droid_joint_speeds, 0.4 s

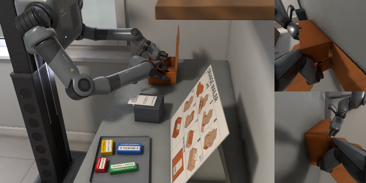R joints 30 16 -50 80 -143 26 113, 536 158 39, 76 14 -63, -14 99 5, 14, tips 16 36 121, 25 68 124, 6 63 123, -14 42 56. L joints -20 32 4 111 81 -32 -130, 525 361 44, 89 22 -40, -22 97 3, 0, tips 16 -37 107, 24 -52 110, 6 -45 63, -14 -42 56. Torso joints 700. Base. Camera 675 -1239 778, -18 84 -50, 98 18 -5

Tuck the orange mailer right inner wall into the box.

[-0.02, -0.02, -0.02, -0.09, -0.01, -0.07, -0.01, 0.98, -0.008, -0.024, 0.011, 0.002, 0.013, 0.004, 0.000, 0.014, 0.007, 0.000, 0.004, -0.001, 0.00, 0.00, -0.01, 0.01, -0.02, 0.00, 0.02, 1.00, 0.000, 0.000, 0.000, 0.000, 0.000, 0.000, 0.000, 0.000, 0.000, 0.000, 0.000, 0.000, -0.001, 0.000, 0.000, 0.000]
